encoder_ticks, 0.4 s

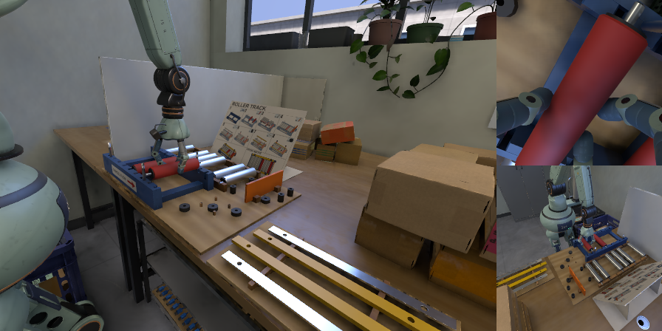R joints -4 30 126 -1 19 -84, 366 29 849, -3 0 -100, 1 100 0, 37, tips 0 -33 147, 18 15 144, -18 15 144. Torso joints 292. Base. Camera 15 -581 1108, 71 62 -34, 67 -74 6
2001,2386,3480,2036,2267,1089,37,0,-33,147,18,15,144,-18,15,144,292,0,0,2048

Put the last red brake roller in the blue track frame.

2001,2414,3455,2031,2279,1094,23,0,-16,141,13,4,140,-13,4,140,292,0,0,2048
